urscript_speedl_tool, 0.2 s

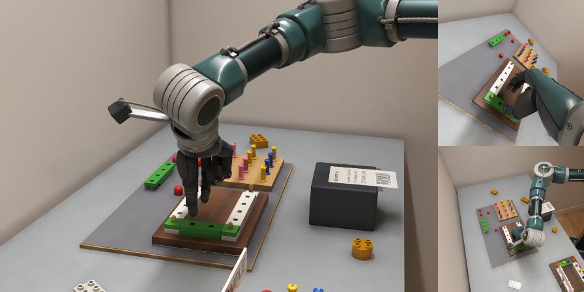R -37 369 804, 0 100 1, 16 -1 99, 35, tips 15 22 124, 24 71 126, 6 72 126, -10 40 65, -22 39 59. Base. Camera 443, 0 33 95, 100 0 0

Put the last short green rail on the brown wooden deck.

speedl(in_tool([0.099, 0.205, 0.000, 0.01, 0.01, -1.25]), a=5)
rq_move(162)
set_thumb([0.000, 0.000, 0.000])
set_index([0.000, 0.000, 0.000])
set_middle([0.000, 0.000, 0.000])
set_ring([0.000, 0.000, 0.000])
set_little([0.000, 0.000, 0.000])
set_base([0.000, 0.000, 0.00])
